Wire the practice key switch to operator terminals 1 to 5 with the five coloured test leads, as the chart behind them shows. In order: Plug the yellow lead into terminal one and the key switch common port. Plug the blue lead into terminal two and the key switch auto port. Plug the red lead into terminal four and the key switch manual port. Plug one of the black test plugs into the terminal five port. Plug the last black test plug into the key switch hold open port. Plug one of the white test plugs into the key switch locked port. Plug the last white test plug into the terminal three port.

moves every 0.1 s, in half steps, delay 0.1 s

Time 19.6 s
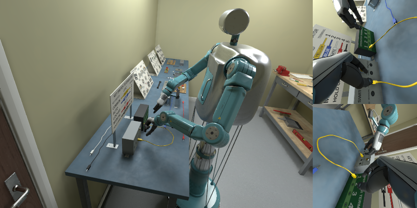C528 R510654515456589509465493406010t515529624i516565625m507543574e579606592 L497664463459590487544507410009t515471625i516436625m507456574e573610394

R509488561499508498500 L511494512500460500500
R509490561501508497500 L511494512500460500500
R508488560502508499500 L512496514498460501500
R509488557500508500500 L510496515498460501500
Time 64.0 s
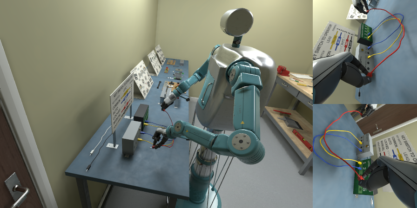C528 R525656524466591525430493429000t515537624i516559625m506545565e598605589 L510656425460591486546507412001t514465624i516444626m507455565e580589355

hold
hold
hold
hold
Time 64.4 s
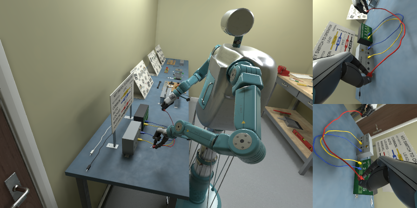C528 R525656524466590525430493429000t515537624i516559625m506545565e598605590 L511656425460590486546507412001t514465624i516444626m507455565e581589356

hold
hold
hold
hold
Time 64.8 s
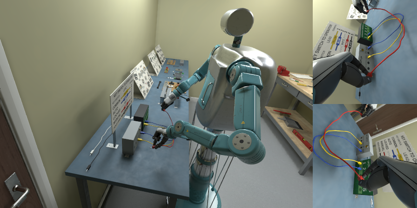C528 R525656524466590525430493429000t515537624i516559625m506545565e598605590 L511656425460591486546507412001t514465624i516444626m507455565e580589355

hold
hold
hold
hold
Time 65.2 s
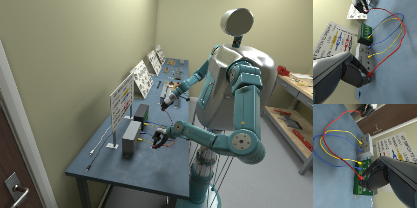C528 R525656524466590525430493429000t515537624i516559625m506545565e598605589 L510656425460591486546507412001t514465624i516444626m507455565e580589355

R496502500500492500500 L496502509500508500500
R490504503500484500500 L493504520500516500500
R484508504500476500500 L486508533500526500500
R480510504500470500500 L484510541500532500500
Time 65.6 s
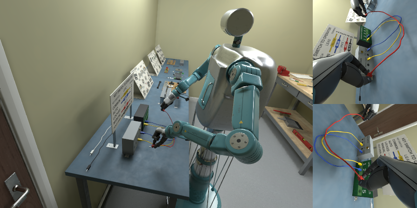C528 R524656524464590523435493424000t515537624i516559625m506545565e597604591 L510656428459591489539507408001t514465624i516444626m507455565e578589356

R478512505500464500500 L481512545500536500500
R476514506500462500500i501494499 L482514549500538500500t502492498i501508498
R474520507499462498500t500507498i501492498 L478518551502538499500t502491497i501509497m500500499
R470526508499464498500t500508498i501491497m500500499 L474526549502538499500t503490497i502510496
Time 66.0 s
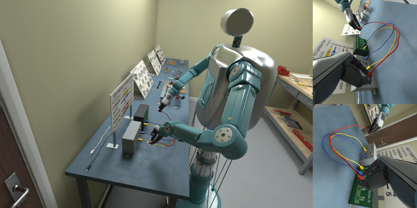C528 R519659525459590513456493410000t515537624i516559625m506545565e591597595 L506659438457590500514507401000t514465624i516444626m507455565e567588360

R464538509499466498500t501510497i502490496 L467540543500536500500t502488497i502512496e423494547
R458550507498468501500t501511497i502489496 L460550538500532500500t502487496i502512495m500500499e440516556
R458554507498476501500t501513496i502489496m500500499 L461552529500524500500t502488496i502511496e465534556
R464550506500486500500 L467548518500516500500t501487496i502513495
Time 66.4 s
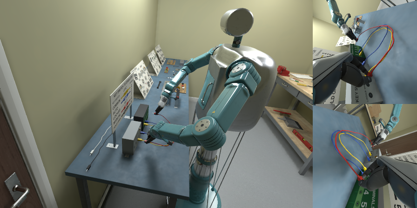C528 R511668526457590503479493403000t514537624i516558625m507545564e578589595 L498668447459591510491507401000t515465624i516444625m507455563e553588369

R475540505499492498500 L476540511500510500500
R484528504500496500500t501510497i501491497 L485530506500506500500t502489496i502511496
R490514506502498499500t501509497i501492497 L492516502t502490497i502510497
R501508502t501508498i501493498 Lt501494498i501506498
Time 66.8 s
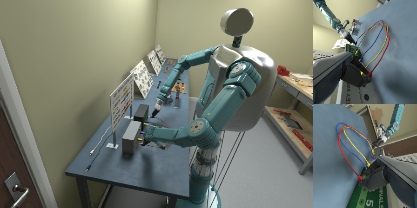C528 R506675527457590500484493402000t514537624i516558625m507545563e563583589 L494676449460591513484507402000t515465624i516444626m507455563e551595378

Rt501505499i501496499 Lm500500501
Rm500500501
hold
Rm500500502
R500500500 L498500501
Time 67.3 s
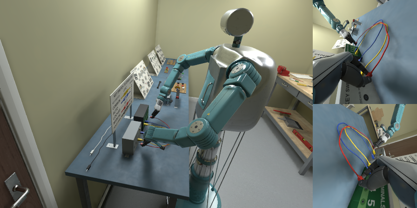C528 R506676527458591500484493401000t514537625i516559625m507545564e561581588 L494676449460591513484507402001t515465624i516444626m507455564e551596378

R497500502499504498500 L494500501
R492500502500508496500 L490500503499498498500
R490502503499508494500 L489500504
R490502503500506496500 L490500503
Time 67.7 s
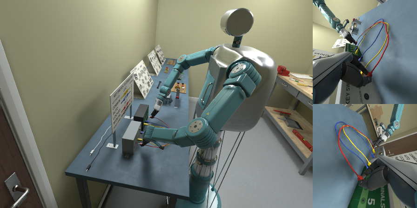C528 R505676527460591502481493402000t514537625i516559625m507545565e561582588 L492676450460591512485507401001t515465624i516444626m507455564e550596379

R489500504 L491500500
R492500502 L491500500
R489498501 L491500500
R491500500 L491500500
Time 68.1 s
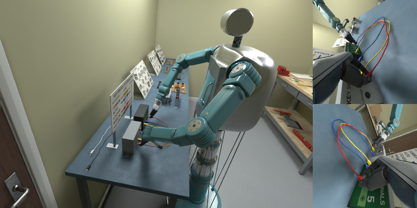C528 R503676528461592502479493402000t514537625i516559625m507545565e559580586 L490676450460591512485506401001t515465624i516444626m507455564e549596380

R492500502 L492500502
R496500500 L495500503
hold
R498500501
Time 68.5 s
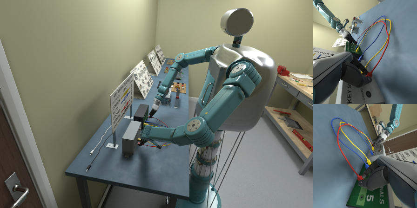C528 R502676528461592502479493402000t515537625i516559625m507545565e556578585 L489676450460591512485507401001t515465624i516444626m507455564e549597382

L497500499
Lt500492498i501508498m500500501
Lt500491497i501509497m499500500
R497502499t502509497i501491497 L497500499t501485495i502515494
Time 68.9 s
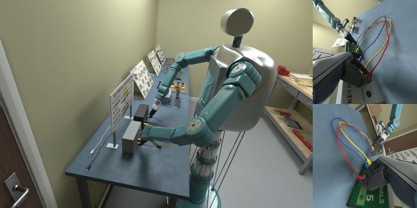C528 R502676528461592502479493402000t515537625i516559625m507545565e556578585 L489676450460591512485507401000t515465624i516444626m507455564e549597382

R496502500t502512496i501488496m500500499 L494500501501498497500t502477491i504523489
R492500502500502500500 L491500500t503472488i505527486m500500499
R489500501t501514495i502486495m500500498 L489498501501500497500
R489500504t501516494i503484494 L488498502
